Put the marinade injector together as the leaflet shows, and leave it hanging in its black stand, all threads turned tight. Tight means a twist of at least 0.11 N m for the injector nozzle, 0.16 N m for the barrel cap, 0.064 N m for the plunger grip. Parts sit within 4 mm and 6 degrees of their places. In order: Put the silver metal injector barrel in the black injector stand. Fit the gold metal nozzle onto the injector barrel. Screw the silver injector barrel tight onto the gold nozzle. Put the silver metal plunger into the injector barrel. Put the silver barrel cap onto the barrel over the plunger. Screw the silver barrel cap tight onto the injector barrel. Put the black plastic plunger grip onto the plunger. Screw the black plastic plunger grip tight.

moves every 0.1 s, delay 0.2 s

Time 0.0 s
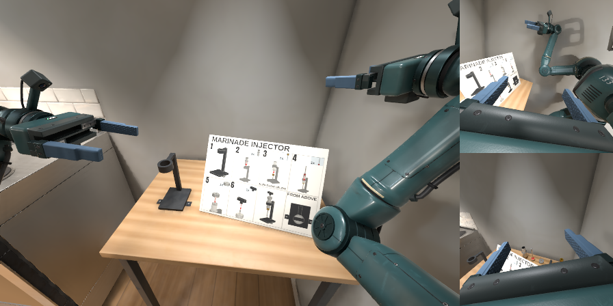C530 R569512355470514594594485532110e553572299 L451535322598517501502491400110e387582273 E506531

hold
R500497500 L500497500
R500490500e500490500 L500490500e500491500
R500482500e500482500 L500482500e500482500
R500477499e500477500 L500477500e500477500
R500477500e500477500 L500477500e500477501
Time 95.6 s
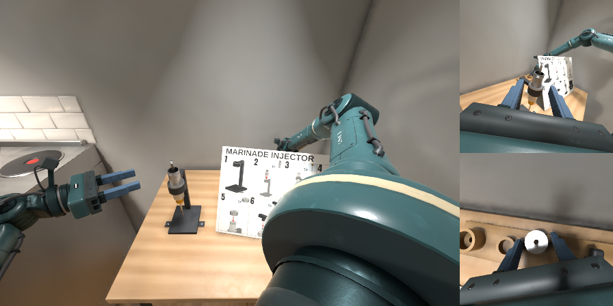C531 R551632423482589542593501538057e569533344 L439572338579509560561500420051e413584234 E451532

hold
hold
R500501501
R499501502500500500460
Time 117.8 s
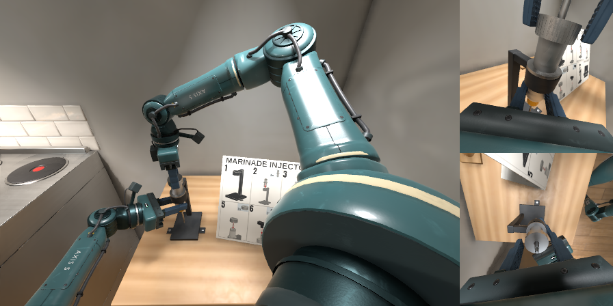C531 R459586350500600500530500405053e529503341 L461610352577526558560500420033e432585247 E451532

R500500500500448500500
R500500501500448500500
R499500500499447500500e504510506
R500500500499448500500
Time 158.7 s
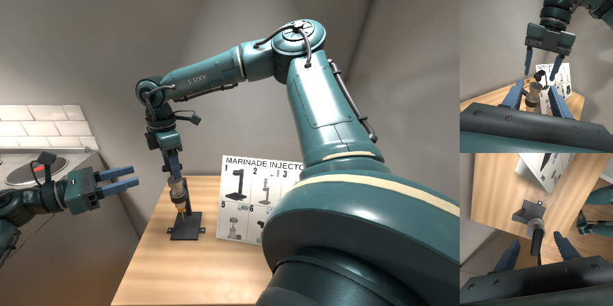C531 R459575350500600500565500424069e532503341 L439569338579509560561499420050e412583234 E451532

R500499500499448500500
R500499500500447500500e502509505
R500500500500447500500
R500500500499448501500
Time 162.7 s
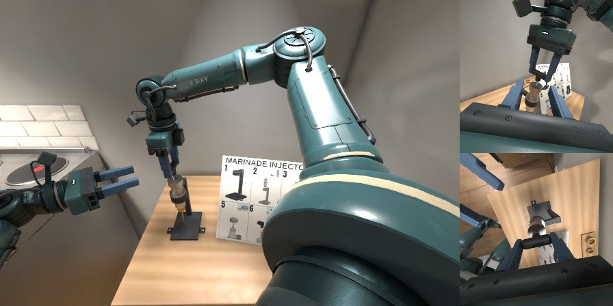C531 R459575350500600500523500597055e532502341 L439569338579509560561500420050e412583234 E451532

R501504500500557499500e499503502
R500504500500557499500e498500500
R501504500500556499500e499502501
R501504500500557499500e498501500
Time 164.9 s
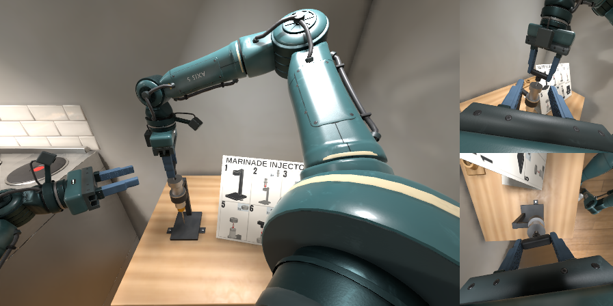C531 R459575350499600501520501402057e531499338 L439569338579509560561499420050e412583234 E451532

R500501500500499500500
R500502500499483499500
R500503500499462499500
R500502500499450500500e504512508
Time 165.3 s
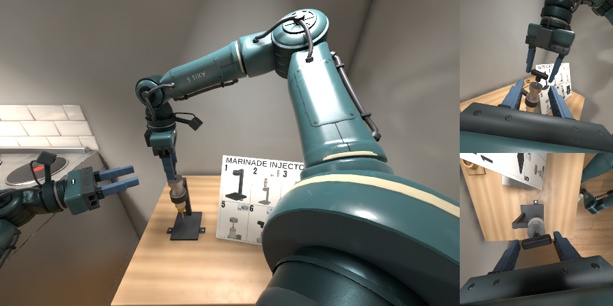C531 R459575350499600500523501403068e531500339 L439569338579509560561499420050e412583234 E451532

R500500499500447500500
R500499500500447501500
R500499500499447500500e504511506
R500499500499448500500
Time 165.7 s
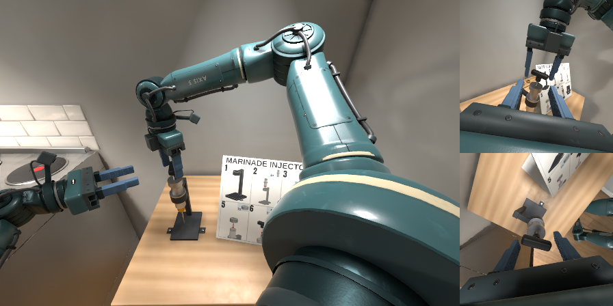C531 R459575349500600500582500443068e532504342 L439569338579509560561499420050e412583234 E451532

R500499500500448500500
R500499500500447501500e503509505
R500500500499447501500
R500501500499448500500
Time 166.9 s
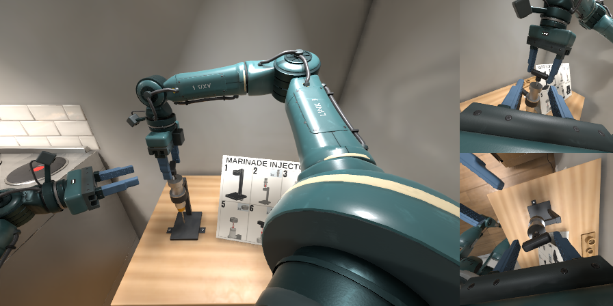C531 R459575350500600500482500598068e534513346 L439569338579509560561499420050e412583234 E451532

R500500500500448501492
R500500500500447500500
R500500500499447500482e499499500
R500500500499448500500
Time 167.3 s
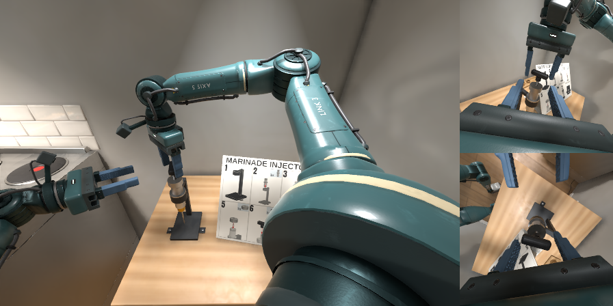C531 R459575350500600500424500565064e534512346 L439569338579509560561499420050e412583234 E451532

R500500500500449500500
R500500500500465500500
R500500500500486500500
hold
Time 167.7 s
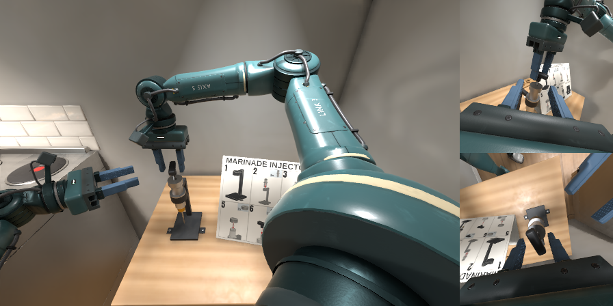C531 R459575350500600500401500486046e534513346 L439570338579509560561499420050e412583234 E451532

R500500500500500500460
R500500500500500500460
R500500500500500500460
hold
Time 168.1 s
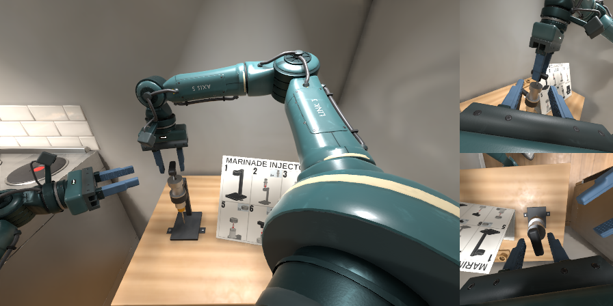C531 R459575350500600500402500480040e534513346 L439570338579509560561499420050e412583234 E451532

hold
hold
hold
R500503500500505500500
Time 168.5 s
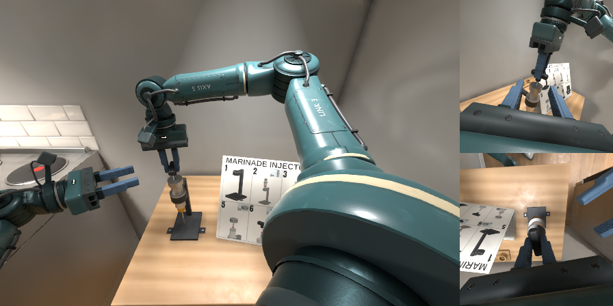C531 R459575350500600500402500480018e534513346 L439570338579509560561499420050e412583234 E451532

R500507500500512500500
R500509500500527500500
R500509501500543500500e499501500
R500510501500551500500
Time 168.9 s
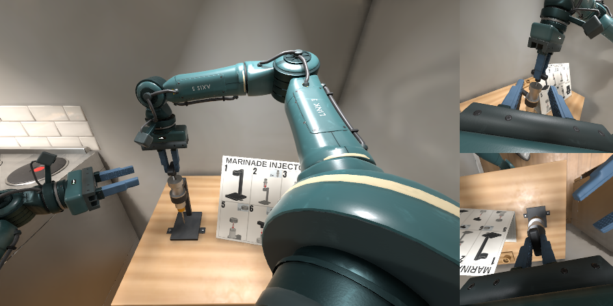C531 R459575350500600501400500493017e534513346 L439569338579509560561500420050e412583234 E451532

R500510501500553500500
R501511501500554499500
R501511501500555499500e498496498
R501511501500555499500
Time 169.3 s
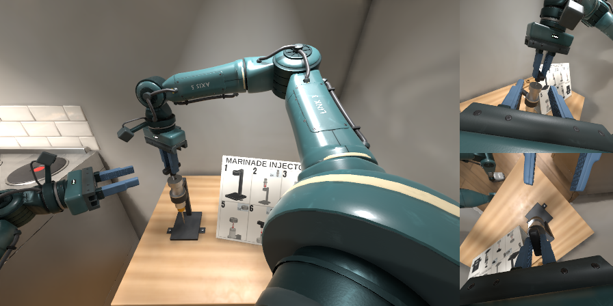C531 R459575350499600500422499562017e533510345 L439569338579509560561500420050e412583235 E451532

R501512500500554499500
R501512500500554499500
R501513500500554499500e497495497
R501513500499554499500e497496498
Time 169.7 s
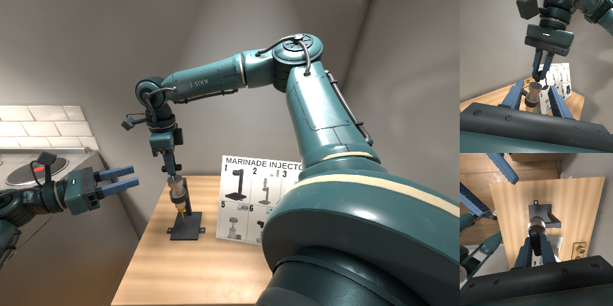C531 R459575350499600501491499600017e532507344 L439569338579509560561500420050e412583235 E451532

R501513500499554499500e496494496
R501514500499554499500e497500499
R501514500499554499500e498503501
R501515500499554499500e498503502
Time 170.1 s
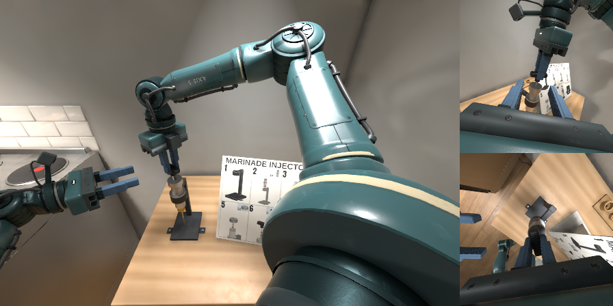C531 R458575350499600501565500576017e531503341 L439569338579509560561500420050e412583235 E451532

R501515500499554499500e498504503
R501515500499554499500e497502501 L499501502500500500500
R501516500499554499500e498505503 L499502502
R501516500499554499500e498504502
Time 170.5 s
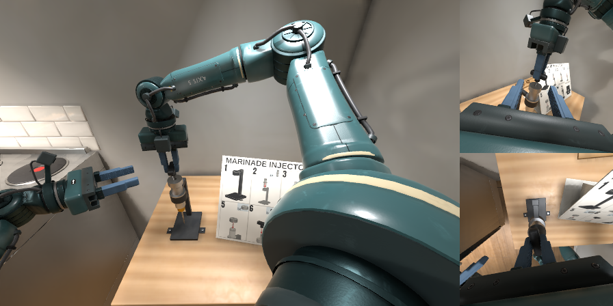C531 R458575350499600501600501497017e531502341 L438569338579509560561500420050e412583235 E451532

R501517500499554499500e499507504
R501517500499554499500e498504502
R501517500499555499500e496499499
R501517500499555499500
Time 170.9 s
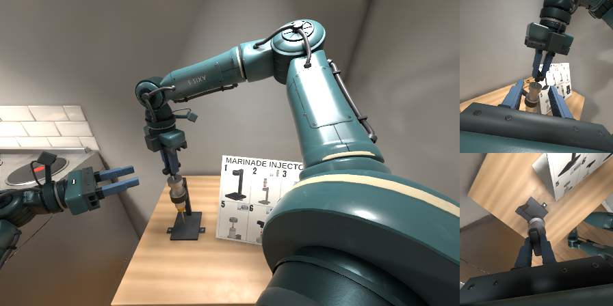C531 R459575350499600501569501427017e531502341 L439569338579509560561500420050e412583235 E451532

R501517500499553499500
R501517500499537499500
R501517500498516499500
L499501502
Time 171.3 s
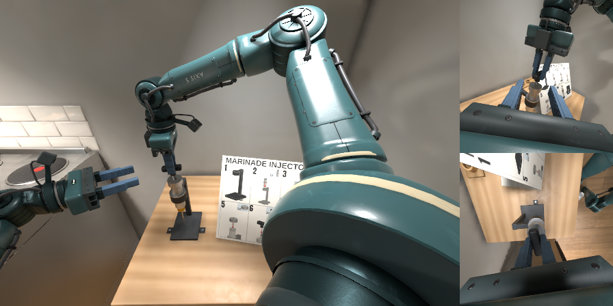C531 R459575350500600501506501400017e529498338 L439569338579509560561500420050e412583235 E451532

hold
R501517500499501500500
R501511500
R501503500499501499516
R500501500
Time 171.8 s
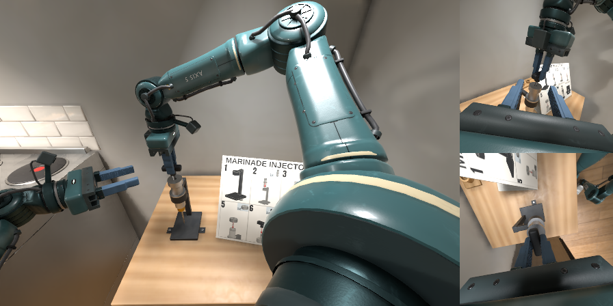C531 R459575350499600501503501400017e529497338 L439569338579509560561500420050e412583235 E451532

R499498500499500500500
hold
hold
hold
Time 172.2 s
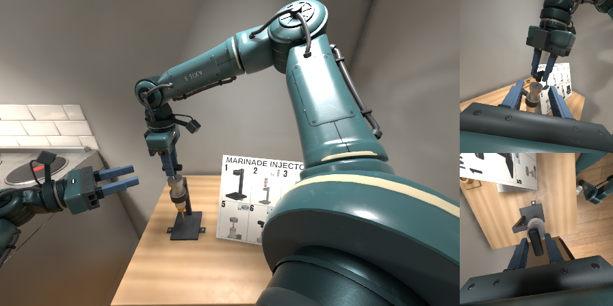C531 R459575350500600500502500400033e529497337 L439569338579509560561500420050e412583234 E451532

R501486500
R502472498500498500500
R507465491500490500500e515492495
R513467484500483500500e521494496
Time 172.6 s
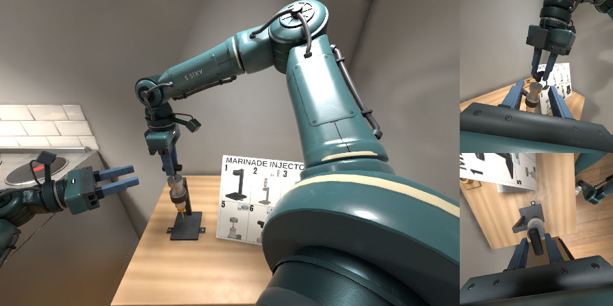C531 R459573350500600500502500400033e530496336 L439569338579509560561500420050e412583234 E451532

R516473482500480500500
R515478482500480500500
R512483485500483500500
R510488488500487500500
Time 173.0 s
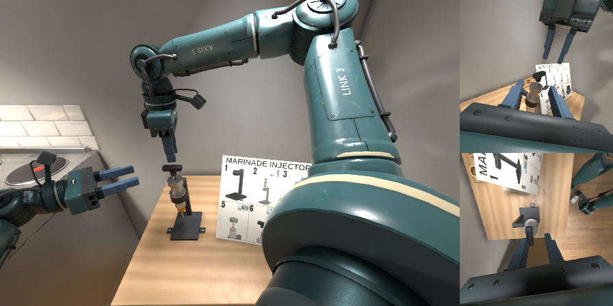C531 R465558343500600500527500404033e540493334 L439569338579509560561500420050e412583234 E451532

R507492492499492500500
R504495495499495499500
R502498498500497499500
hold
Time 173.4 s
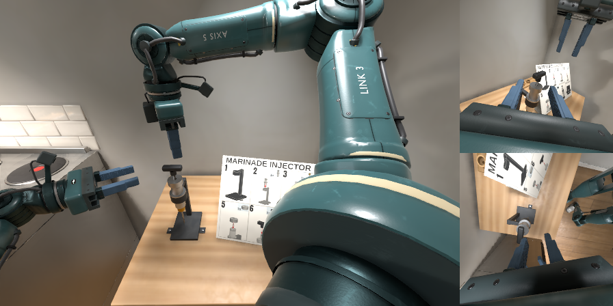C531 R469553338500600500543500410033e543492333 L439569338579509560561500420050e412583234 E451532

hold
hold
hold
hold
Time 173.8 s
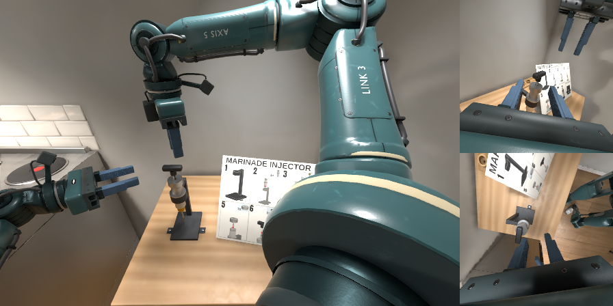C531 R469553338500600500545500411033e544492333 L439569338579509560561500420050e412583234 E451532

hold
hold
hold
hold
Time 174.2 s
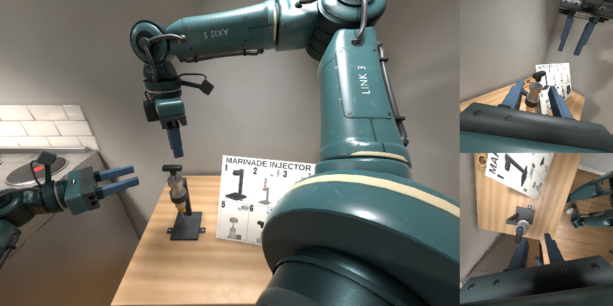C531 R469553338500600500544500410033e544492333 L439569338579509560561500420050e412583234 E451532

hold
hold
hold
hold
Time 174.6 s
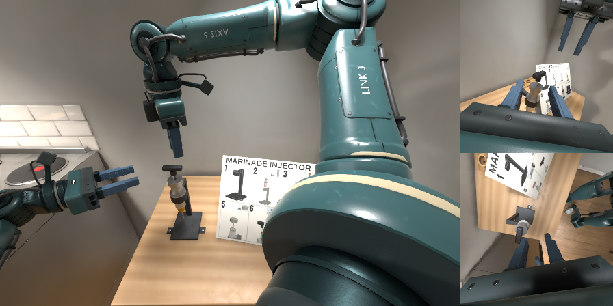C531 R469553338500600500544500410033e544492333 L439569338579509560561500420050e412583234 E451532

done
